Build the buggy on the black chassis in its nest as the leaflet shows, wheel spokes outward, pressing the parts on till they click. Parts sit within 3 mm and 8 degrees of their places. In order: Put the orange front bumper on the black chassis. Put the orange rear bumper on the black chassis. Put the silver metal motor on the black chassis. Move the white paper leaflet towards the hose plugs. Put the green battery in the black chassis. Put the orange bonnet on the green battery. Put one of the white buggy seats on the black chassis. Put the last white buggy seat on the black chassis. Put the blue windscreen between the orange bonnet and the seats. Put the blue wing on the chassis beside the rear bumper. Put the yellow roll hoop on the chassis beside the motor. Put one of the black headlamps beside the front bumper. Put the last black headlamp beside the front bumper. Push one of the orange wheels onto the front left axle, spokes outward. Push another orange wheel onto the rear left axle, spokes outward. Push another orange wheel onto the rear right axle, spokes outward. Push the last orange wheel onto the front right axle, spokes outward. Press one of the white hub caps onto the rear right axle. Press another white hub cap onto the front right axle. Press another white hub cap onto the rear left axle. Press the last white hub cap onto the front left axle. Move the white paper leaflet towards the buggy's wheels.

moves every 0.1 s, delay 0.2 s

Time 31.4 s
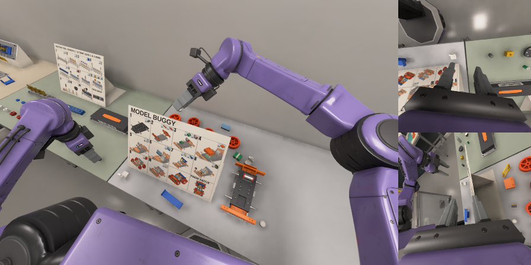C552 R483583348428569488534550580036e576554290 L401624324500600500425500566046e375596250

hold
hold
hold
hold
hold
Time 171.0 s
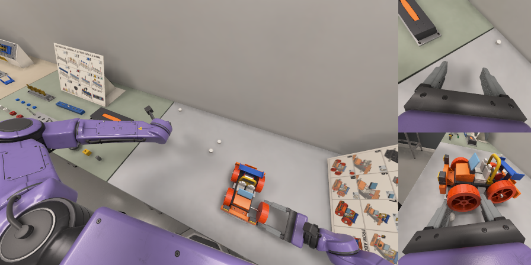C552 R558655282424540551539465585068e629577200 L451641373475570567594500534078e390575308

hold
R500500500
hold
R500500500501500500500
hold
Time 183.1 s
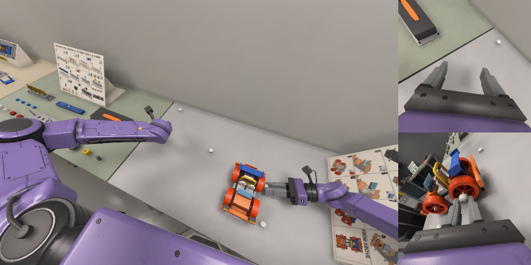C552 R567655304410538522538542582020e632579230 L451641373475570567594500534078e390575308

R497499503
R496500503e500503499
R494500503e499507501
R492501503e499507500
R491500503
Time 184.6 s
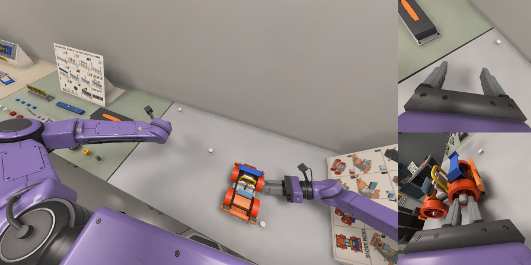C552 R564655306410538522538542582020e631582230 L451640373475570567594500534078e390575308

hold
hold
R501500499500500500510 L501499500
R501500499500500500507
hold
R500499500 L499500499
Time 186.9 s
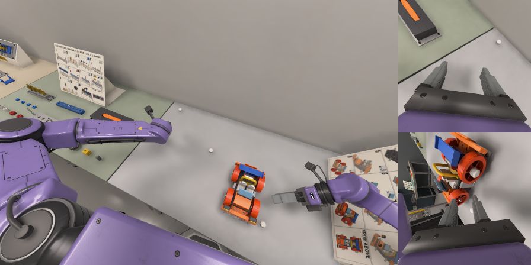C552 R567642287430571499571570506035e632572214 L451641373475570567594500534078e390575308

R484491473460531472500
R484496473464533470500e500488531
R486504474469532469500
R490521481478525475500
R494536488486516484500
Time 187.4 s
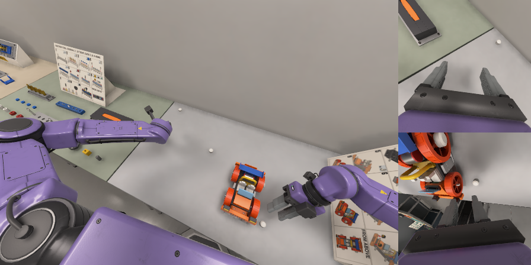C552 R560639275460589477576519438035e633568224 L451641373475570567594500534078e390575308

R497540494494508493500
R499532497
R500518499
hold
R500502500500500500500
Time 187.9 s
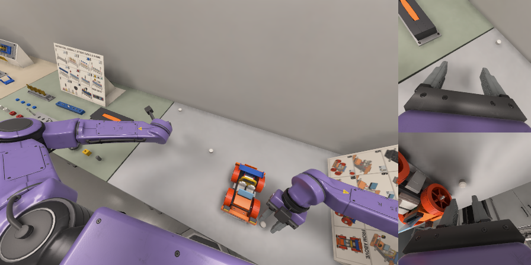C552 R558653272469591471567500426035e631569235 L451641372475570567594500534078e390575308

hold
hold
R500505500
R500512500
R500520500
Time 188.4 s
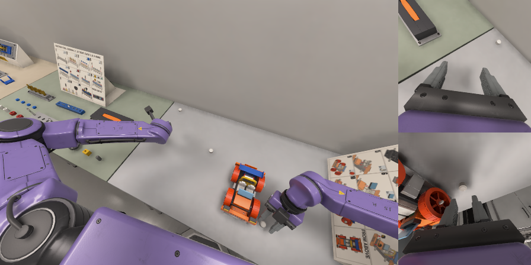C552 R558654272469591471567500426035e631569235 L451641372475570567594500534078e390575308

R500523500
R501521501
R501516500
R500509500
R500503500500500500465
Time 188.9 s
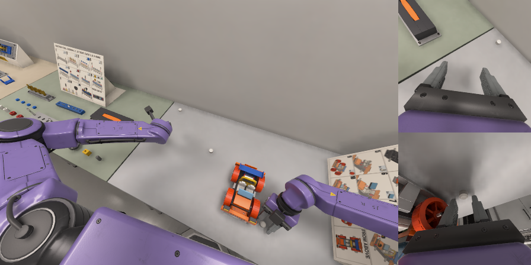C552 R558662272469590471567500426035e630572239 L451641372475570567594500534078e390575308

R500500500
hold
hold
hold
hold
R500487500
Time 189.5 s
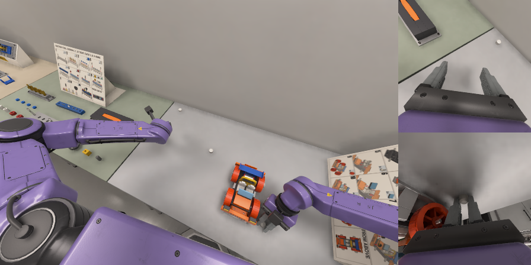C552 R558664272469590471567500426020e630572239 L451641373475570567594500534078e390575308

R500472500501500500500
R500450501503497502500
R500437501505493507500
R500438503513482517500
R501450504522472526500
R501469505531466530500
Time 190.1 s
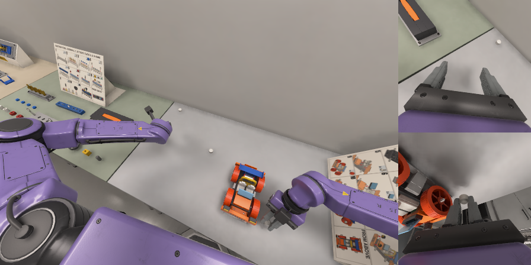C552 R559643273464590475573511432020e632567227 L451641373475570567594500534078e390575308

R502484506536466531500
R502496507540467529500
R502504507542469527500
R503510508546472524500
R503515507548475522500
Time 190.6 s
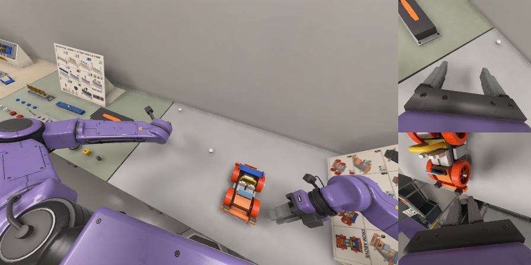C552 R559635275436577493577563489020e631574205 L451641373475570567594500534078e390575308

R504521508550478519500
R503526507550481516500
R503535507546485513500
R501541506540490510500
R496535507527494506500
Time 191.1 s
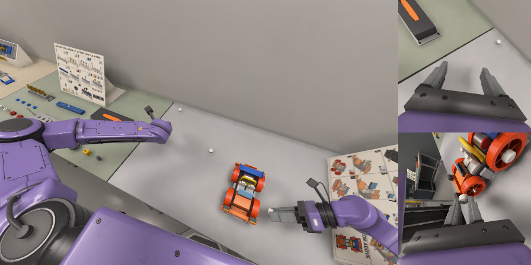C552 R560644278415550513546562563020e630577201 L451641373475570567594500534078e390575309

R489523507
R488509505
R493503502501500499500
R498500500
hold
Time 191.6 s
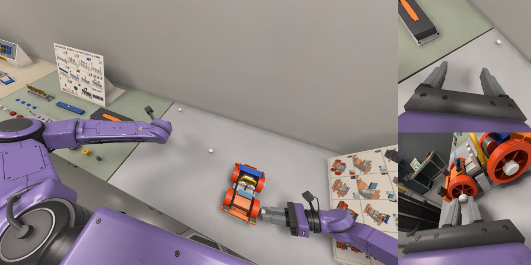C552 R557655281410539520537543582020e632575214 L451641372475570567594500534078e390575308

hold
R499499501
R497499501
R495499501
R494499502
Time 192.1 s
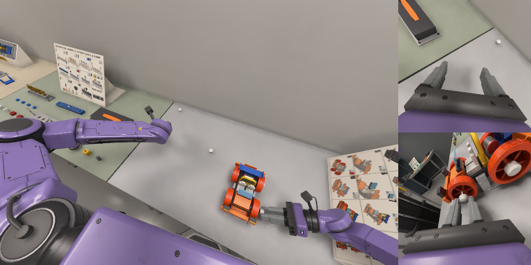C552 R557655281410539521537542583020e632575215 L451641372475570567594500534078e390575308

R493499503
R492500504
R491501503
R491501503
R491501503
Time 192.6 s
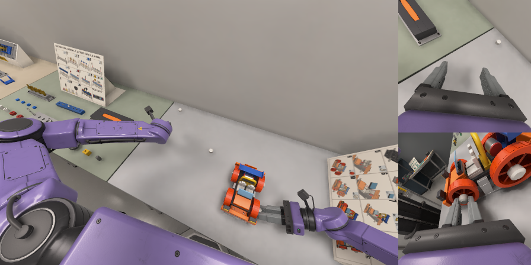C552 R554655282410539520537542583020e632575218 L451641373475570567594500534078e390575308

R490502504
R490502504
R492502504
R495501503 L497502502
R499500502
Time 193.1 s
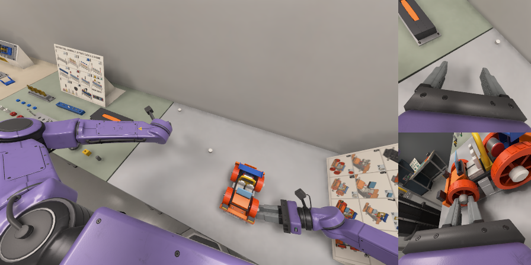C552 R552655283410538521537542583020e631576220 L451640373475570567594500534078e389575309

R501500501
R503499501
hold
hold
R501500500
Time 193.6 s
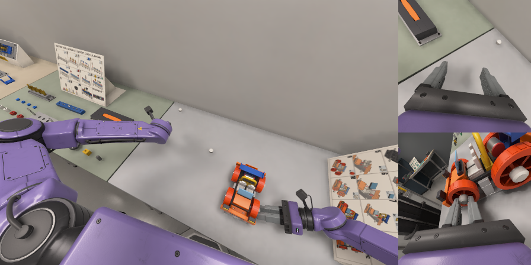C552 R554655282410539520537542583020e633575217 L451641373475570567594500534078e390575308

L501500500
hold
R501499500500501500510
R501499500500501500508 L500500500
hold
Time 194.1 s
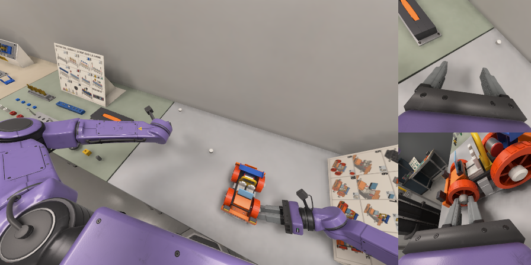C552 R554655282410539520537542583020e633575217 L451641372475570567594500534078e390575308

hold
L499500500
hold
hold
hold
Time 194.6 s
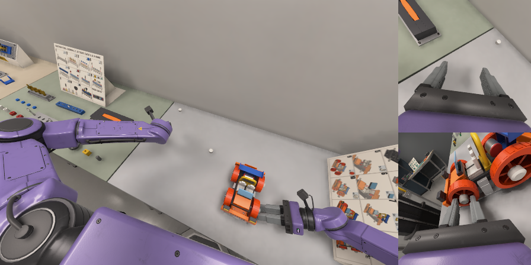C552 R554655282410539521538542583028e632575217 L451641373475570567594500534078e390575308

R509500495 L504500512500500500479
R518498494 L508501526
R526486502499501500500 L515501547
R529470514498502499500 L520502562e535502529
R534453525496505498500 L524502574e544504532
R538442530494509496500 L525504578e550506531
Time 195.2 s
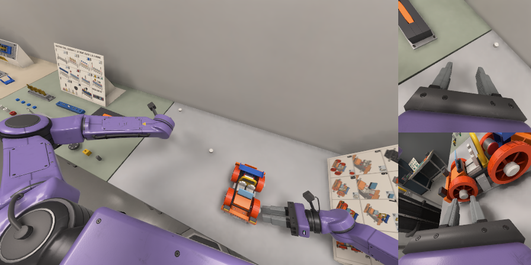C552 R562650283411540522539543582028e631576209 L455641387475570567594500535057e398575316

R543436529492514495500 L525505579500501499500e555507528
R547435525490518494509 L525507577e563511526
R552436520489522494500 L523511569e566515521
R555437517488525494500 L520516558e565519514
R559439512488528494500 L513521537e548519506
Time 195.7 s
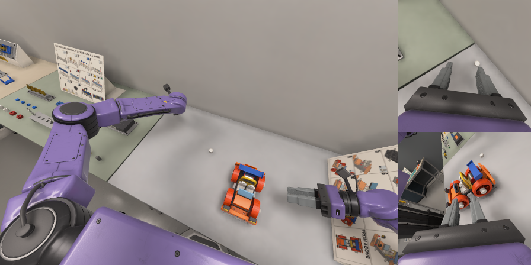C552 R579626293419549533556548568037e626580193 L465644418475571566594501535057e424579328

R562441508488530495500 L506522518e529517502
R566444502489532496500e494500488 L501516505
R569448497490534496500e495498490
R573454492492535497500e495498491
R578460488494535498500e496498493
